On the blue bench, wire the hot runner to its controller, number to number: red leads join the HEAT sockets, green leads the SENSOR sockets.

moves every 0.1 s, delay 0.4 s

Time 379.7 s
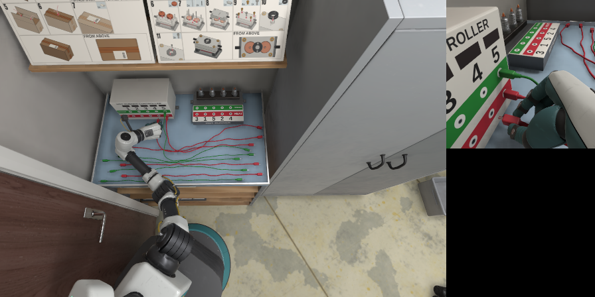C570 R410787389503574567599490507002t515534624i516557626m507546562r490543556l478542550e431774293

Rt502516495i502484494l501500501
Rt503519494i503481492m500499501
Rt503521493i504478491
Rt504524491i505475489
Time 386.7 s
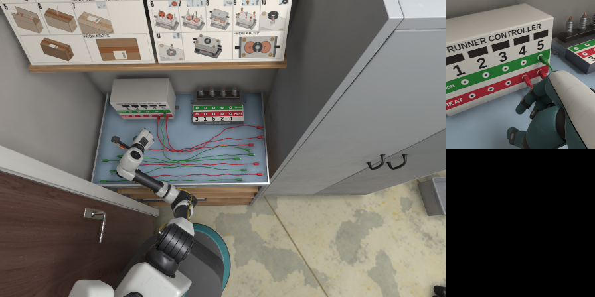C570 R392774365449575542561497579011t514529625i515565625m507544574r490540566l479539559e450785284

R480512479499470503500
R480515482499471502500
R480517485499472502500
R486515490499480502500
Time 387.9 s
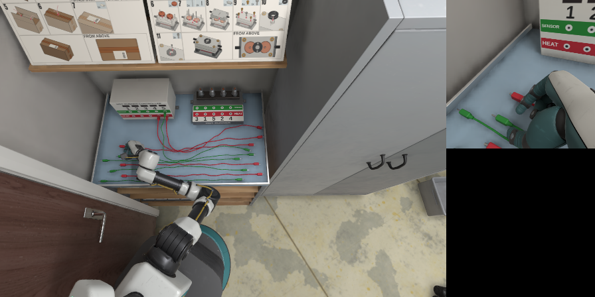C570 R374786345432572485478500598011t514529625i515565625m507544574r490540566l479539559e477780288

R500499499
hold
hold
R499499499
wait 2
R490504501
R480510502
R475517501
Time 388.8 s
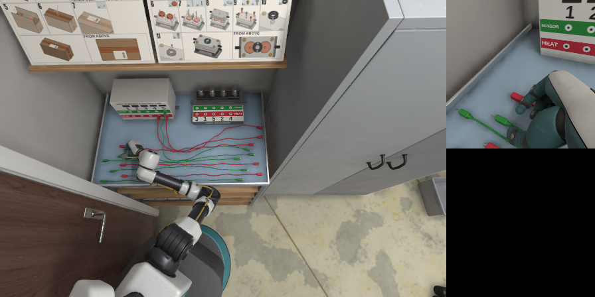C570 R374786346432572485479500598011t514529625i515565625m507544574r490540566l479539559e477780288

R478521500501499500500
R486518500
R494511500
R499503500
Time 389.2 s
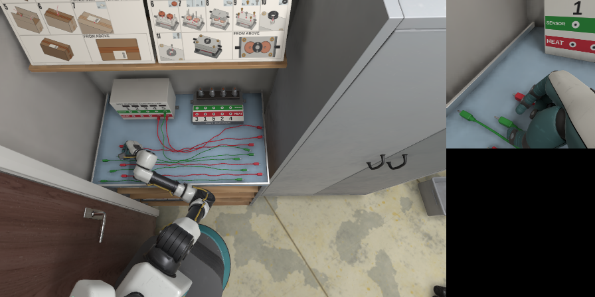C570 R370789346432572485478500598011t514529625i515565625m507544574r490540566l479539559e471783285

R501501499
hold
hold
R500501499t499505500i500495500
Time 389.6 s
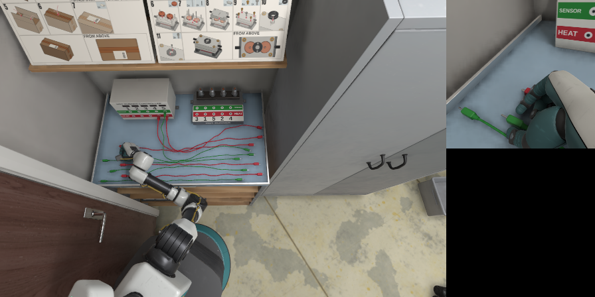C570 R365796347432572485478500597011t516529625i515565625m507544574r490540566l479539559e462787280

R500502499
Rt499506500
R500500499499501499500t499506500i501495500
R499494502497506498500t499506500i501495500
R498486506496511497500t498506499i500494500
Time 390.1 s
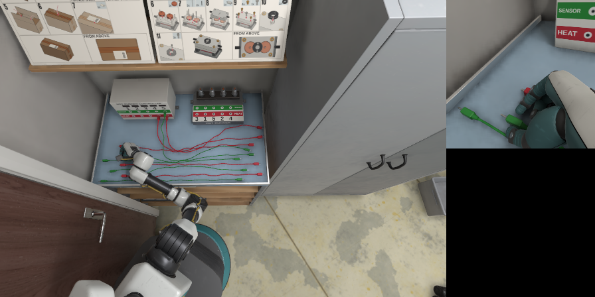C570 R365796347432572485478499597008t516530625i515563626m507544574r490540566l479539559e462787280

R502477513494519495500t500507498i501494498m500500499
R509473520493525494500t502516493i503484493m500500497r500500498l500501498
R519473526493529494500t504526488i505474487r500500497l501500497
R527477529494531495500t504527487i505473486m500500497l501500497
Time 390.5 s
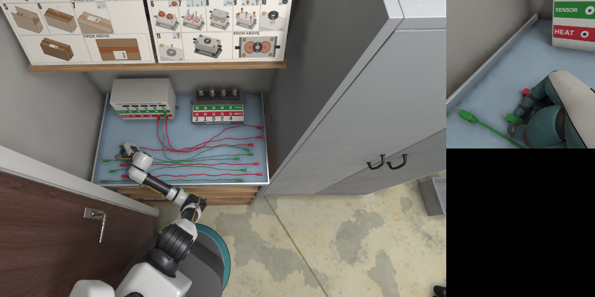C570 R365795348432573487483502598001t516536625i516560626m507544574r490540566l479539559e461787280

R535480532495532496500i504473487m500500497r500500497l501501497
R539484532496532497500t504526488m500500497r500500497l501500498
R543486532498532498500m500500497l500500498
R544488531500532498500i504473487m500500497r500500497l500500498
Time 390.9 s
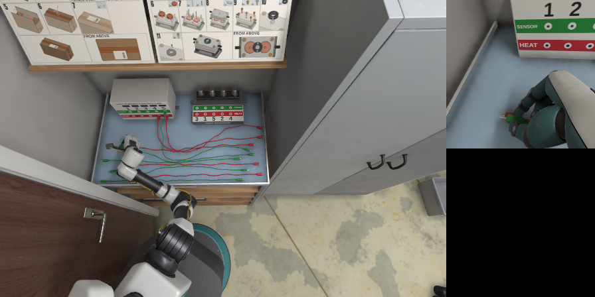C570 R370786357436577503518512598000t515538624i517558625m507544572r490540564l479539557e450785283

R543489528501532499500
R540491526503532500500t505526488m500500497r500501497l500501498
R536492523504531500500
R532493519505531500500m500500497r500501498l500501498
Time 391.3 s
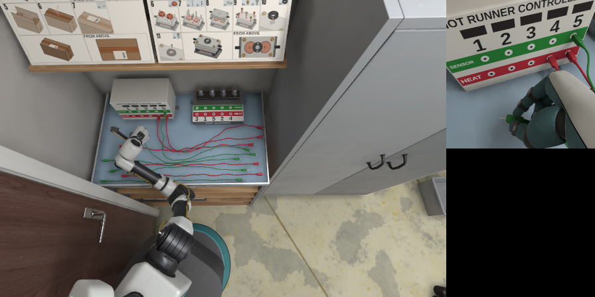C570 R386780372445579526559515580000t515538624i517558625m507544568r490540561l479539555e448781290

R526494514507531500500
R519496510508530501500
R511496506507523501500m500501499r500501499l500501499
R505496502505516500500
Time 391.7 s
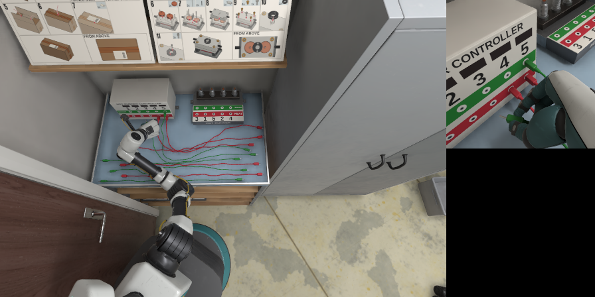C570 R402777383461578550587513548000t516538624i516558625m507544565r490541558l479540552e447777295

R502497500503508500500
R500498499501503500500r499502499
hold
R500498498
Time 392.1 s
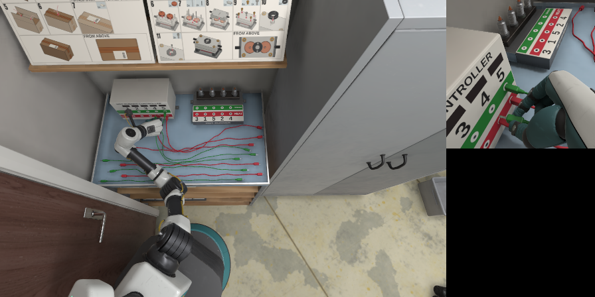C570 R410776388483572567598511514000t516538624i516558625m507545563r490541556l478541551e440774297

hold
R500498501499502500500
R499496505498505500500
R498496508497506499500
R498497507
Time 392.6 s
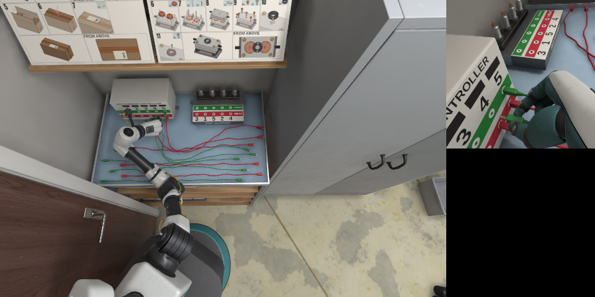C570 R410775388486571569599511509000t516538624i516558625m507545563r490543555l478542550e437773296

R499498506
R501498504
R501497502
Rt506526488
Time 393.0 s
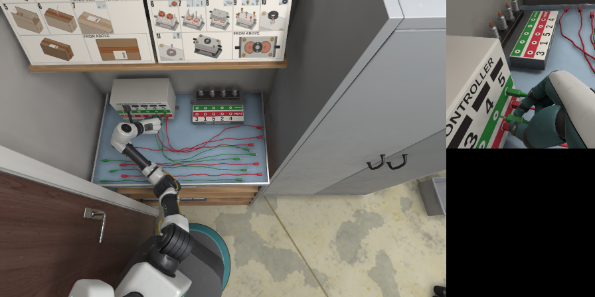C570 R410775391491573568599510503000t516538624i516558625m507545563r490543555l478542550e433770298

hold
hold
R500498502t506530485i507469484
R500498504t506532484i507468483
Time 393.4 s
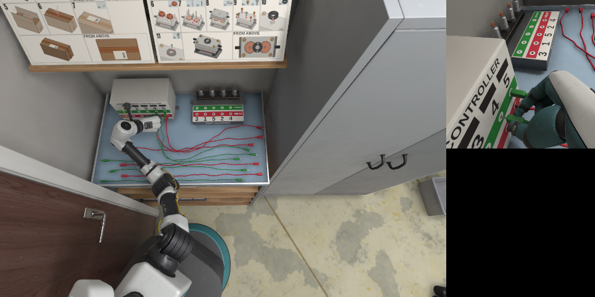C570 R410775393491573568599510502000t516538624i516558625m507545563r490543555l478542550e432768299

R500498504
R500498504i507468482
R499498504
R499499505
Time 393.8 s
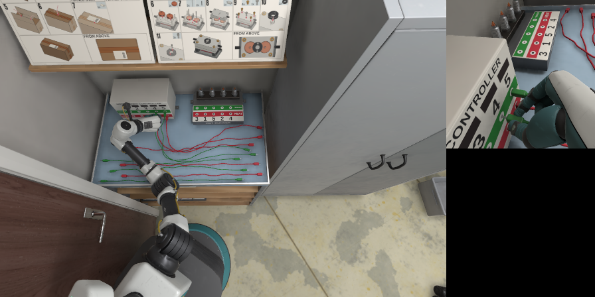C570 R410775393491573567599510503000t516538624i516558625m507545563r490543555l478542550e431768300

R499499506
R499499507
R499499508
R498499507
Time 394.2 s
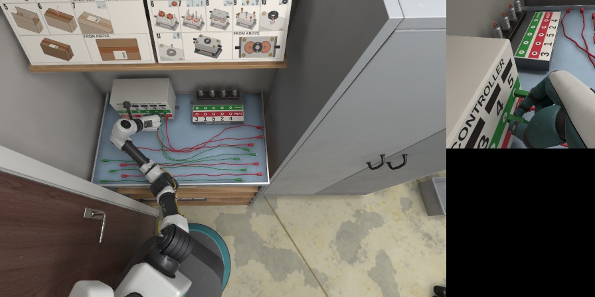C570 R410775394491573567599510502000t516538624i516558625m507545563r490543555l478542550e431767300

R498499505501500501500
hold
hold
R500499500t506524489i505475488
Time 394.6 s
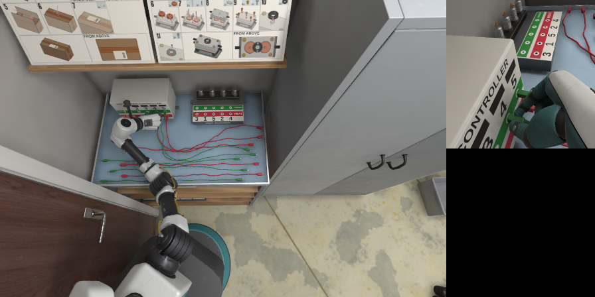C570 R410775396491573567599510502000t515539624i516558625m507545563r490543555l478542550e430766301

R501498496500499500500t502508497i501491497
R501498496t500499500i500501500
R501495496t499497500i500503500
R501489492500498500500t499496500i499505500
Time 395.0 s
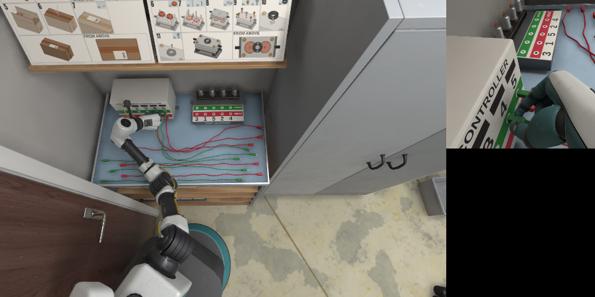C570 R410775396491573568599511502000t515539624i516558625m507545563r490543555l478542550e430765301

R500481488500495500500t499492500i499506500m500498503r500498504l500498504
R497477482501487500500m500497505l500499503
R493477477502478499500t500496500i500501500m500499508r500498507l501498506
R489483474502473499500r500500504l501499503
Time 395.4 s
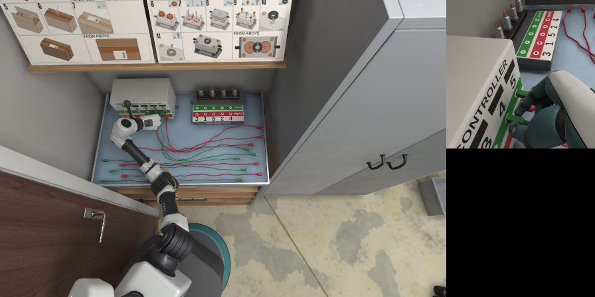C570 R410774395490573567599511503002t515536624i516561625m507545563r490543555l478542550e431767301

R485489475502471499500m500500504r500500502l500500502
R483497476502471499500m499500502r500500502l500500502
R482501476502471499500m499500502
R481505477502471499500r500500502
